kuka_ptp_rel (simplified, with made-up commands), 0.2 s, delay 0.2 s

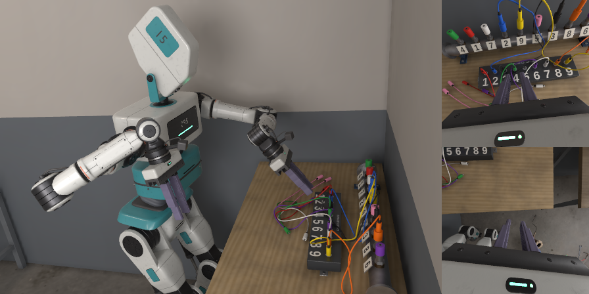R joints 148 89 -117 132 -78 102 -136, 335 -361 1049, 25 0 -97, 0 -100 0, 27. L joints 77 13 -77 93 39 -97 83, 591 41 945, 61 13 -79, 20 -98 0, 27. Torso joints 340. Base. Camera 943 -1180 1659, -45 81 -39, 89 44 -11

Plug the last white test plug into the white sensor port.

L: PTP_REL {A1 -1.07, A2 -0.99, A3 2.56, A4 -1.91, A5 0.58, A6 0.72, A7 3.10}
